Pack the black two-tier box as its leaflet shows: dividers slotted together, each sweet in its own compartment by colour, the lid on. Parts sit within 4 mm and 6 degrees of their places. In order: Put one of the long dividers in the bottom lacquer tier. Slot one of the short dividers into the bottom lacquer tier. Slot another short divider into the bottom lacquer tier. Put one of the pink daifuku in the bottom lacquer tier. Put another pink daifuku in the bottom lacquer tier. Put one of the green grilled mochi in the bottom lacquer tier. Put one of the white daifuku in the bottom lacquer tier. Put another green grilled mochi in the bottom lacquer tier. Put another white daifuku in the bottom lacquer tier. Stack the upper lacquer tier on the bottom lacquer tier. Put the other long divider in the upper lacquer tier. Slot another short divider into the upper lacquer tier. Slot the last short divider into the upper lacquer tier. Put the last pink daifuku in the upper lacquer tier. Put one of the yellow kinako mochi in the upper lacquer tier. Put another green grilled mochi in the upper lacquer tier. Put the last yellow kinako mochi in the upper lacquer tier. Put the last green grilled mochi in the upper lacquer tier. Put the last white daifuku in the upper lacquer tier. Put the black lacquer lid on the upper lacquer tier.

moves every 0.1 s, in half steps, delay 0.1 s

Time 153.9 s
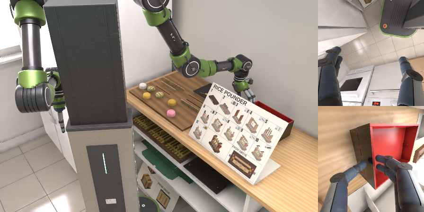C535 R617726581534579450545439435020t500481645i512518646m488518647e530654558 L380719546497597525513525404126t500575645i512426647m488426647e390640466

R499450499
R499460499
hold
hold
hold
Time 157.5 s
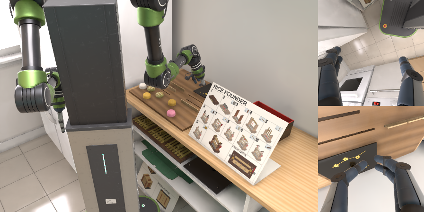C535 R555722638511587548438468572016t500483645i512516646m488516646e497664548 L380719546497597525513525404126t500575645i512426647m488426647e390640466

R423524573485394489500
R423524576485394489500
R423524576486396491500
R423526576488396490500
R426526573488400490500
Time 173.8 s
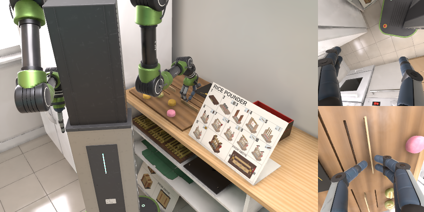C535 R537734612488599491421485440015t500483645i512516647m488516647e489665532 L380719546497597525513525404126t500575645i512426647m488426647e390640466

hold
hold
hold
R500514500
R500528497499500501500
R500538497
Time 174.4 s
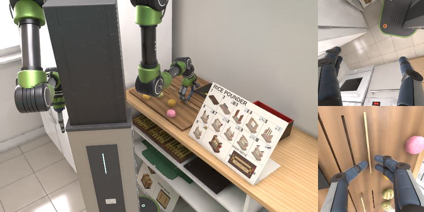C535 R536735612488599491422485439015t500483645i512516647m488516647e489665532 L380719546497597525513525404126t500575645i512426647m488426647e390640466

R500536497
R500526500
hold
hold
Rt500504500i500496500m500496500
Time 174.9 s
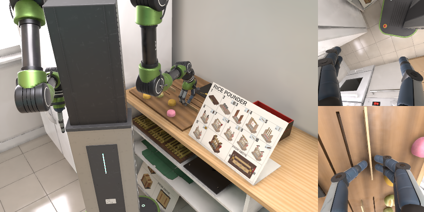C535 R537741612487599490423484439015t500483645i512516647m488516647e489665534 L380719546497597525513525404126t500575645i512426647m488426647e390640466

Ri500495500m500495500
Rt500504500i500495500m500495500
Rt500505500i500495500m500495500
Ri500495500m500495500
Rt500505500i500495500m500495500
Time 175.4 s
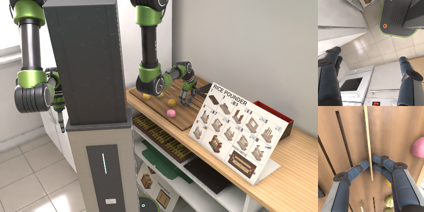C535 R537741612487599490423484439004t500489645i512510647m488510647e489665534 L380719546497597525513525404126t500575645i512426647m488426647e390640466

Rt500500501i500495500m500495500
Rt500509496i500493497m500494497
Rt500518490i500487493m500487493
Rt500525485i500482490m500482490
Rt500523486
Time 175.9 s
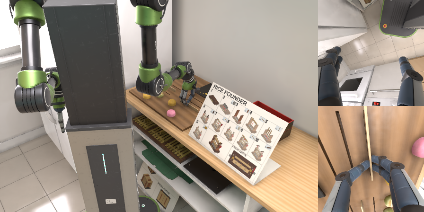C535 R536741612487599490423484439000t500491645i512507647m488507646e489665534 L380719546497597525513525404126t500575645i512426647m488426647e390640466

Rt500523487m500482491
Ri500481490
R499498499
R499488499
R500476500
R504456499501502501500
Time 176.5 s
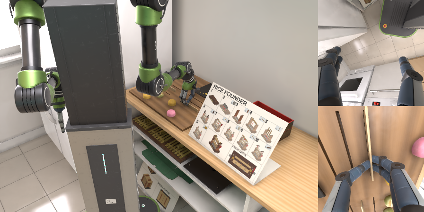C535 R536741612487599490422484439000t500492644i512507646m488507646e489665533 L380719546497597525513525404126t500575645i512426647m488426647e390640466

R516438499501506501500
R550426495501518501500
R589422494503532503500
R627428485503546503500
R650436477503556500500
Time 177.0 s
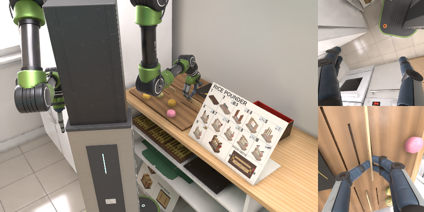C535 R543730612486599492418484445000t500492644i512507646m488507646e490665535 L380719546497597525513525404126t500575645i512426647m488426647e390640466

R660444468501566499500
R663448460499574496500
R660450447499580493500
R656452434498584491500
R650456418496584493500
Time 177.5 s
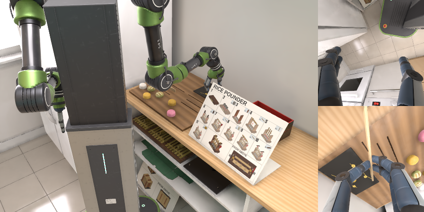C535 R576718605485599502402485491000t500492644i512507646m488507646e503664548 L380719546497597525513525404126t500575645i512426647m488426647e390640466

R645462406496584496500
R641472396497584497500
R637482392499582499500
R637494392499578501500
R637506395498574504500
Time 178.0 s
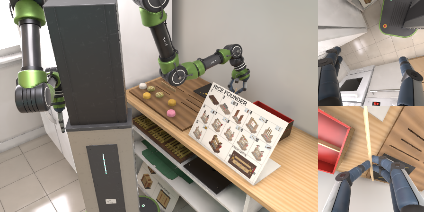C535 R605712587489599508412487546000t500492644i512507646m488507646e521659552 L380719546497597525513525404126t500575645i512426647m488426647e390640466

R631516406498568504500
R619522416501558504500
R595524435500546503500t500521488m500481490
R570520452501534501500
R540512472500520500500
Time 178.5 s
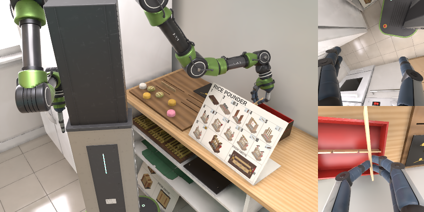C535 R628715571490599513437484576000t500492644i512507646m488507646e540650553 L380719546497597525512525404126t500575645i512426647m488426647e390640466

R519504485
hold
hold
hold
hold
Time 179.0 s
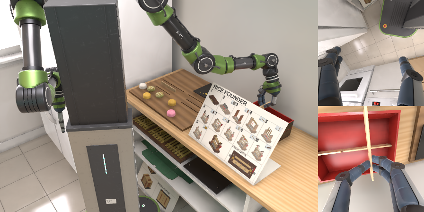C535 R633717568491599514444483581000t500492644i512507646m488507646e546646553 L380719546497597525513525404126t500575645i512426647m488426647e391640467

R497500500499500501500
R499500501498500504500
R497500503497500508500
R497500503495500510500
R497502503
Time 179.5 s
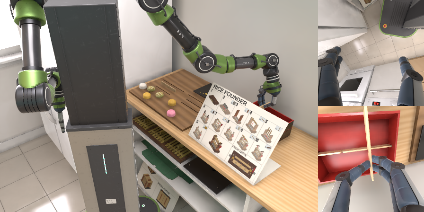C535 R633718568487598512444483581000t500492644i512507646m488507646e548645553 L380719546497597525513525404126t500575645i512426647m488426647e391640467

R496506501
R497510500
R499510501
R501508501
R503506503
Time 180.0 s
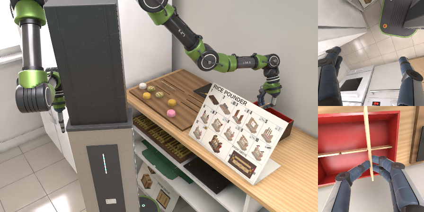C535 R633719568486598511445483582000t500492644i512507646m488507646e550643554 L380719546497597525513525404126t500575645i512426647m488426647e391640467

R501506501501500499500
R499508501503500497500
R496510498505500493500
R496510498505500493500
R496512498
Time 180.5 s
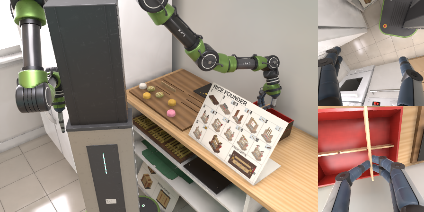C535 R633722569488598513444483581000t500492644i512507646m488507646e549644554 L380719546497597525513525404126t500575645i512426647m488426647e391640467

R499512499
R497514500
R497514500
R497514500
R497512500501500499500
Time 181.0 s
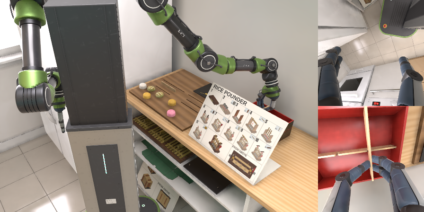C535 R633725569489598514444482581000t500492644i512507646m488507646e549644554 L380719546497597525513525404126t500575645i512426647m488426647e391640467

R496512498
R496514498
R497514497
R499514499
R499514499
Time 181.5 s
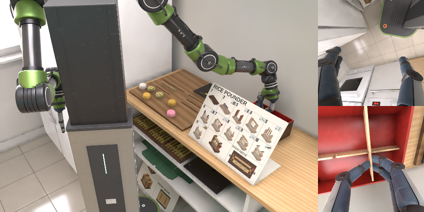C535 R633728568489598514444482581000t500492644i512507646m488507646e550644554 L380719546497597525513525404126t500575645i512426647m488426647e391640467

R497514500
R497512500t500517492i500484492m500484493
R496508498t500507497i500494497m500494497
R497504500t500499500i500501500m500501500
Rt500498500i500502500m500502500
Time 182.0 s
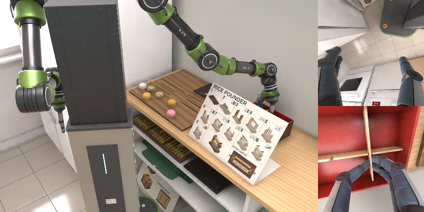C535 R633730568489598514444482581000t500491645i512508647m488508647e551643554 L380719546497597525513525404126t500575645i512426647m488426647e391640467

Rt500497500i500503500m500503500
Rt500497500i500503500m500503500
Rt500497500i500503500m500503500
Ri500503500m500503500
Rm500503500
Rt500499500i500502500
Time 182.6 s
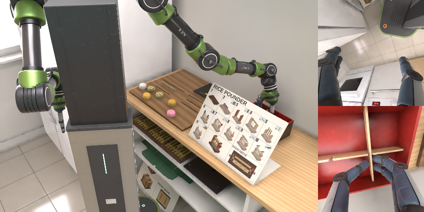C535 R633730568489598514444482581010t500486645i512513647m488513647e551643554 L380719546497597525513525404126t500575645i512426647m488426647e391640467

hold
Rt500499501
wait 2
R497488500
R497474500
R499452499
R494434503t500498500i500502500m500502500
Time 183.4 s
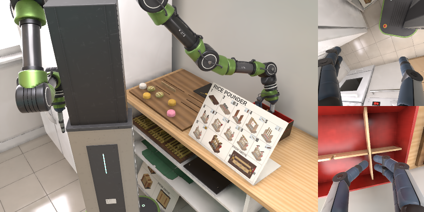C535 R633727568489598514444482581011t500485646i512514647m488514647e549644553 L380719546497597525513525404126t500575645i512426647m488426647e391640467

R475418520499490499500
R447418543499478499500
R415440570499464499500
R387468589500454500500
R368494601500448500500
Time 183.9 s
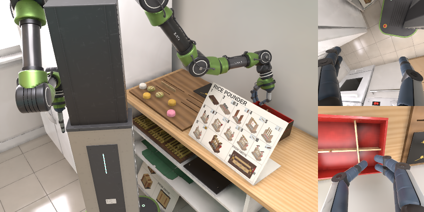C535 R622714577489599512432484572015t500483646i512516647m488516647e536653554 L380719546497597525513525404126t500575645i512426647m488426647e391640467

R360508605500444500500
R359516607499444501500
R360520608499444501500
R362522607501444501500
R362522607501446501500
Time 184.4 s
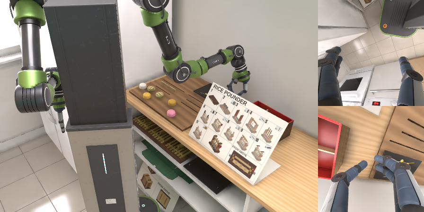C535 R595717598485599505410484541015t500483646i512516647m488516647e516660555 L380719546497597525513525404126t500575645i512426647m488426647e390640466

R362524607501446501500
R360524608501446501500
R360526605501446501500
R359526604501446501500
R359528604503446500500
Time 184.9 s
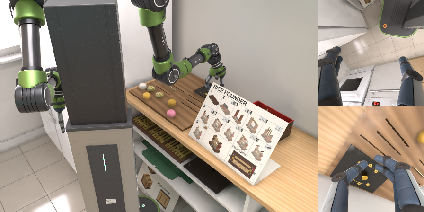C535 R568722619484599499401484506015t500483646i512516647m488516647e505663554 L380719546497597525513525404126t500575645i512426647m488426647e390640466

R359528604503446500500
R359530604503446500500
R359532604501446501500
R359532604501446501500
R361534602501446501500
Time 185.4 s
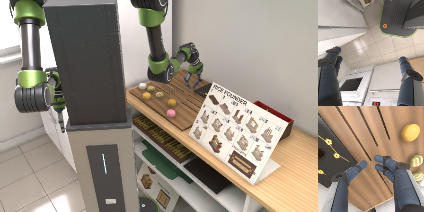C535 R543728638485599494405484473015t500483646i512516647m488516647e501663557 L380719546497597525513525404126t500575645i512426647m488426647e390640466

R368534598503450500500
R380534591503454500500
R402528573503462500500
R425522554501470501500
R455512533501482501500
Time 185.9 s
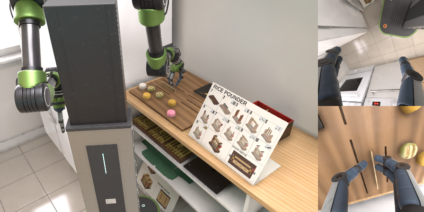C535 R519734656488599490418485444015t500483646i512516647m488516647e497660567 L380719546497597524513525404126t500575645i512426647m488426647e390640466

R477506516
hold
hold
hold
hold
hold
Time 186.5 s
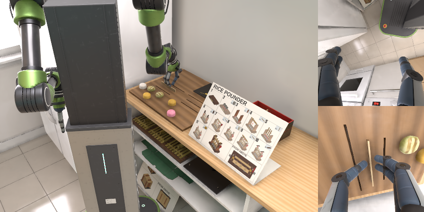C535 R515736659488599490422484439015t500483646i512516647m488516647e496659570 L380719546497597524513525404126t500575645i512426647m488426647e390640466

hold
R502500496
hold
hold
R500498497
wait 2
R499510496
R499522493
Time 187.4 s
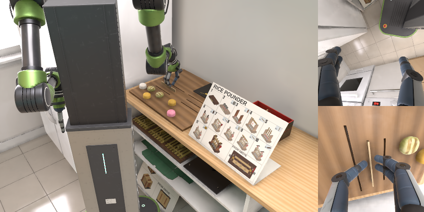C535 R515736659488599490422484439015t500483646i512516647m488516647e496659570 L380719546497597524513525404126t500575645i512426647m488426647e390640466

R499530493
R499528496
R500518497
hold
hold
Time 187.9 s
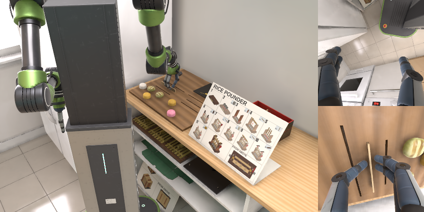C535 R515741658488599490422484439015t500483646i512516647m488516647e497659571 L380719546497597524513525404126t500575645i512426647m488426647e390640466

Rt500505500i500496500m500496500
Rt500506500i500495500m500495500
Rt500506500i500495500m500495500
Rt500506500i500495500m500495500
Rt500506500i500495500m500495500
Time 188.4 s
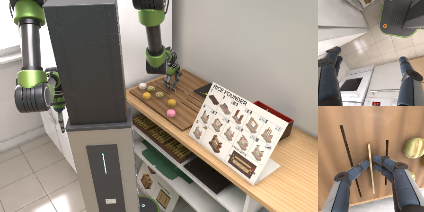C535 R515741658488599490422484439005t500489646i512511647m488511647e497659571 L380719546497597524513525404126t500575645i512426647m488426647e390640466

Ri500495500m500495500
Rt500505497i500496498m500496498
Rt500514492i500489495m500490495
Rt500523486i500483491m500483491
Rt500525485i500481490m500481490
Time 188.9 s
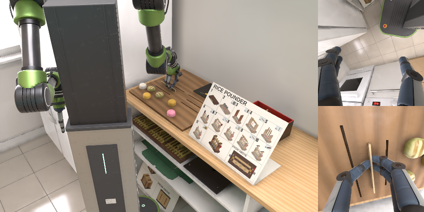C535 R515741658488599490422484439000t500492645i512509647m488508646e497659571 L380719546497597524513525404126t500575645i512426647m488426647e390640466

hold
Rt500523487
hold
hold
R499490499
R500478497
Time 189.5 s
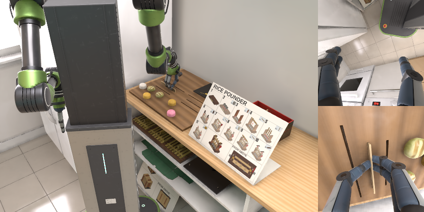C535 R515741658488599490422485439000t500493645i512508646m488508646e497659571 L380719546497597524513525404126t500575645i512426647m488426647e390640466

R502458496
R509440489501502501500
R536430468501514501500
R567428439501526501500
R593438412499536501500
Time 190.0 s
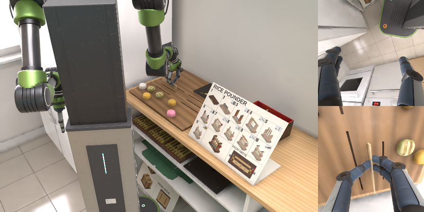C535 R520730654487599492419485444000t500493645i512508646m488508646e497661565 L380720546497597524513525404126t500575645i512426647m488426647e390640466

R610448395499542501500
R617458385499546501500
R620464383497548500500
R622468381497548500500
R622470381497548500500
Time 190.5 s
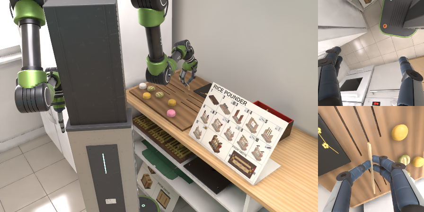C535 R542722633484599496406483471000t500493645i512508646m488508646e498664552 L380719546497597525513525404126t500575645i512426647m488426647e390640466

R622470381497548500500
R623472380499548499500
R623472380497548497500
R622474378497548497500
R622476378497548497500
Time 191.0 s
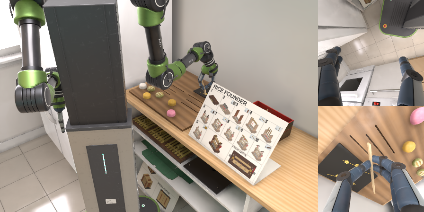C535 R564717612483599500401483500000t500493645i512508646m488508646e500664548 L380719546497597525513525404126t500575645i512426647m488426647e390640466

R622478378499548499500
R622478378499550499500
R623480377499550499500
R622484376499550499500
R622488376499548499500
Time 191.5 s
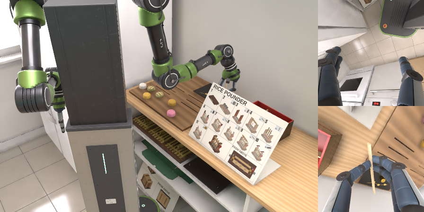C535 R591712586484599506408483536000t500493645i512508646m488508646e509663548 L380719546497597525513525404126t500575645i512426647m488426647e390640466

R622494376499548499500
R622500376499550499500
R622506378499550499500
R622512381497550500500
R614518388497548500500
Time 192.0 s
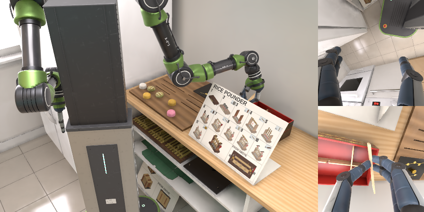C535 R616713563487599511425483564000t500493645i512508646m488508646e526658547 L380719546497597525513525404126t500575645i512426647m488426647e390640466

R605522399499544499500
R585524418499536499500
R562520438497528497500
R537512461
hold
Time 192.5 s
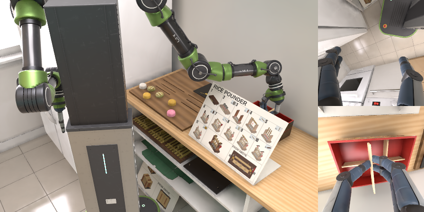C535 R632717548489599513442483580000t500493645i512508646m488508646e541651544 L380719546497597525513525404126t500575645i512426647m488426647e391640467

hold
hold
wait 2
Rt500522488i500481490
hold
R497498503
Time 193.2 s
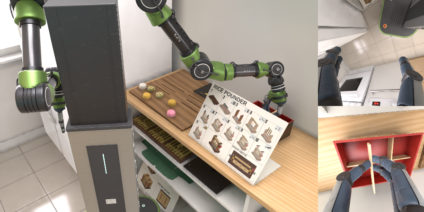C535 R633718546491599513443484581000t500493645i512508646m488508646e543649544 L380719546497597525512525404126t500575645i512426647m488426647e391640467

hold
hold
hold
hold
R497498500501502499500
R496498498506502497500
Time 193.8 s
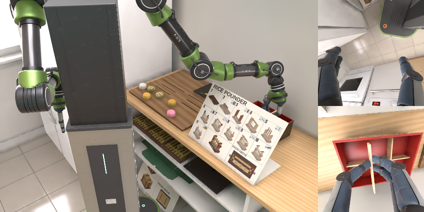C535 R633718547491599513443484581000t500493645i512508646m488508646e543649544 L380719546497597525513525404126t500575645i512426647m488426647e391640467

R493498495507504496500
R493498495509502495500
R493500495507502493500
R494504497
R496510498
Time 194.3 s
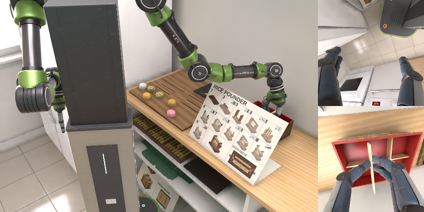C535 R632718546494598517444482581000t500493645i512508646m488508646e540651543 L380719546497597525513525404126t500575645i512426647m488426647e391640467

R497512500
R496510498
R494506497
R494506497500500503500
R496508498497500506500
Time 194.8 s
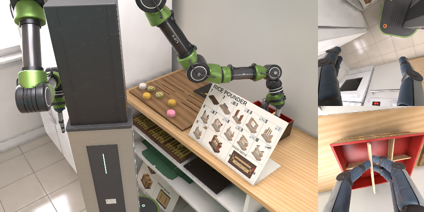C535 R632720546494598518444482581000t500493645i512508646m488508646e540652542 L380719546497597525512525404126t500575645i512426647m488426647e391640467

R499508501495500507500
R499510501495500507500
R499512501
R499512501
R499514501
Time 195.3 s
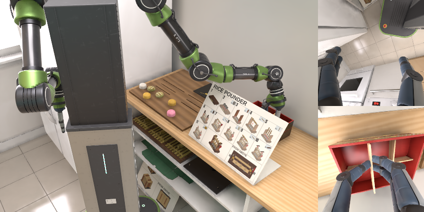C535 R632722546490598516445482581000t500493645i512508646m488508646e543650543 L380719546497597525512525404126t500575645i512426647m488426647e391640467

R497514500
R497514500
R499514501
R499514501
R499514501
